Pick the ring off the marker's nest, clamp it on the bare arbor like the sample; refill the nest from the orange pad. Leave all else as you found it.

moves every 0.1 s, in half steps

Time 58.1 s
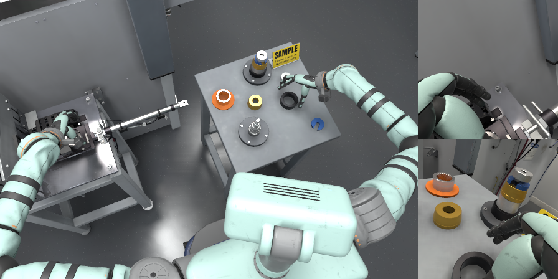C571 R571776384468590471434500575080t513493604i518586605m503586605e640725319 L405747340530595512536500407070t513502605i518419605m504420605e398686241

L441536480502500494500
L464522489
L488506496
hold
hold
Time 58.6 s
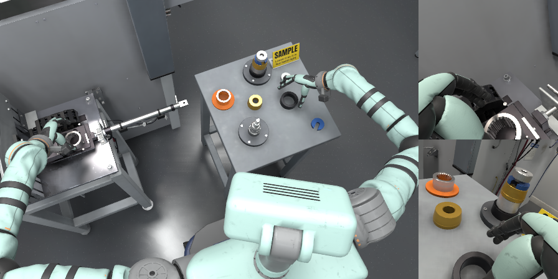C571 R571776384468590471434500575080t513493604i518586605m503586605e640725319 L399751338532594513536500407070t513502605i518419605m504420605e398689240

hold
hold
R502494496 L502494498
hold
L502494496
hold
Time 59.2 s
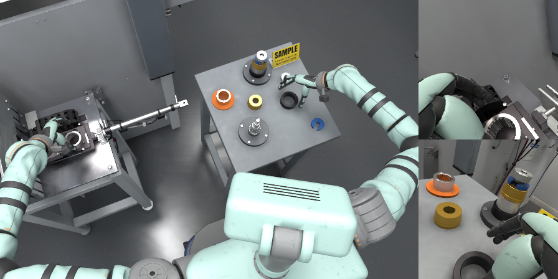C571 R572776384468590471434500575080t513493604i518586605m503586605e641724318 L399751338532594513536500407070t513502605i518419605m504420605e398689239

hold
R500516500t500503500m500498500 L502516498t500499500i500503500m500502500
R500534500t500506500i500497500m500495500 L502532496t500496500i500506500m500505500e502508510
R500532498t500506500 L502532496i500506500e502508510
R500522496t500505500i500497500m500495500 L502522498t500496500i500506500m500505500e500514508
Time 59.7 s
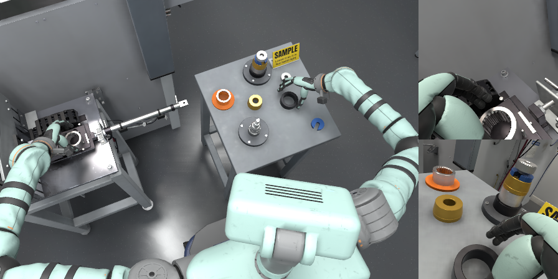C571 R572780384467590471434500575073t513497604i518584606m503583605e638727318 L399755337532594513536500407064t513500605i518423605m504423605e398689240

R500514496t500505500i500496500m500495500 L500514498t500496500i500506500m500505500e500512506
Rt500506500i500496500m500495500 Lt500496500i500506500m500505500e500504504
Rt500506500i500496500m500495500 Lt500496500i500506500m500505500
Rt500501500i500496500m500495500 Lt500496500i500506500m500505500
Ri500496500m500495500 L502494498t500496500i500505500m500505500
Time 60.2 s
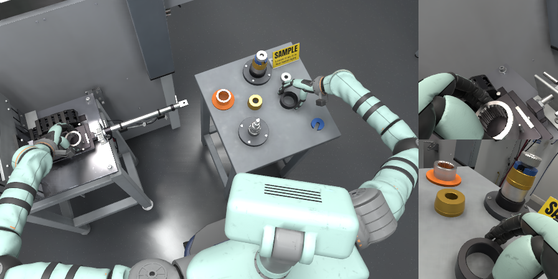C571 R572784384468590471434500575060t513504604i518578606m504575605e638729318 L399758337532594513536500407049t513494605i518432605m504430605e398691241

Ri500496500m500495500 Lt500496500i500500501m500505500
Ri500496500m499500500 Lt500501500i500499500m500505500
Ri500496500m500501500 Lt500497500i500503500m500501500
Ri500496500 Lt500489499i500508499m500503499
Ri500496500 Lt501480498i500513498m500505499
Rt500506500i500498500m500498500 Lt501479497i500513498m500507498
Rt500514500i500494500m500495500 Lt501478496i499515497m500509498
Rt501522499i500489499m500493499
